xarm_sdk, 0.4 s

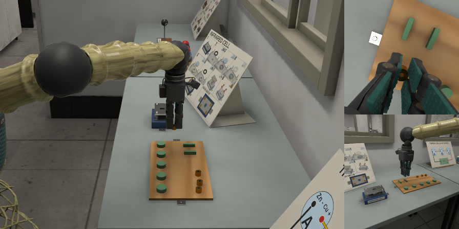R 764 -25 105, 0 0 -100, 5 -100 0, 12. Camera 681 -1275 728, 5 90 -43, 100 -5 2
arm.set_servo_cartesian([764.0, -25.2, 104.8, 179.9, -0.1, 2.9])
arm.set_gripper_position(90)

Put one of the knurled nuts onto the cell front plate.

arm.set_servo_cartesian([756.7, 78.7, 108.2, 180.1, 0.0, 20.7])
arm.set_gripper_position(0)
